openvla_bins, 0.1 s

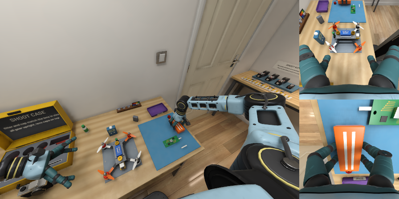R 198 183 729, -1 75 67, -91 27 -32, 50, tips 19 -32 130, 19 34 131, -19 34 131, -19 -33 131. L -319 256 419, 72 25 65, 41 61 -68, 112, tips 19 92 115, 19 -92 115, -19 -58 132, -19 58 131. Base. Camera 1461, 0 -75 -67

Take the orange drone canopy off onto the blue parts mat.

128 130 129 128 128 128 79 128 128 128 128 128 128 128 128 128 128 128 128 128 128 128 128 128 128 255 128 128 128 128 128 128 128 128 128 128 128 128 128 128 128
